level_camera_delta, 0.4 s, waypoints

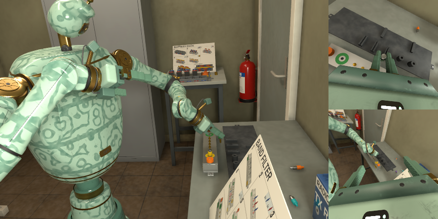R -104 192 757, 70 36 62, 71 -42 -56, 110. L 190 521 1075, 74 67 9, 13 -1 -99, 15. Camera 1469, -3 34 94, 100 10 0

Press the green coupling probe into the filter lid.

R500500500500500500500 L477504591500477500485
